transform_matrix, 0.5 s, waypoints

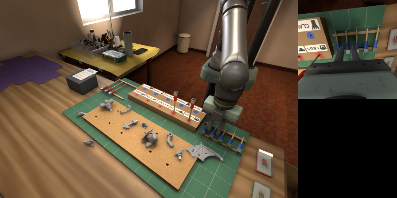R 662 123 49, 0 1 -100, 8 100 1, 22. Base. Camera 1122 138 491, -66 -44 -61, -56 83 0
matrix: -0.996 0.084 -0.001 0.662 0.084 0.996 0.014 0.123 0.002 0.014 -1.000 0.049; gripper: 0.022
base: 0.000 0.000 0.000

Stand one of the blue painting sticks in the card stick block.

matrix: -0.996 0.084 -0.001 0.663 0.084 0.996 -0.001 0.124 0.001 -0.001 -1.000 0.027
